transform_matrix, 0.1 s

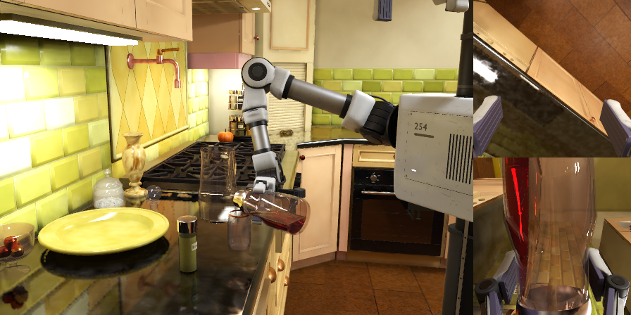R 506 -212 133, 65 76 -2, -2 4 100, 65. L 564 246 515, 0 0 -100, 0 100 0, 96. Camera 1026 627 451, -47 -86 -20, -88 48 0
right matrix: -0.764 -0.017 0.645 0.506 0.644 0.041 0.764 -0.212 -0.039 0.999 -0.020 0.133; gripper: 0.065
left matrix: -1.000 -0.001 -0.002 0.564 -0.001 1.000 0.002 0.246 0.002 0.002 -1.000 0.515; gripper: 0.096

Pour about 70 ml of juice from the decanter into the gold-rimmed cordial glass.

right matrix: -0.764 0.016 0.645 0.508 0.644 -0.047 0.764 -0.215 0.043 0.999 0.026 0.138; gripper: 0.050
left matrix: -1.000 -0.001 -0.001 0.564 -0.001 1.000 0.001 0.247 0.001 0.001 -1.000 0.515
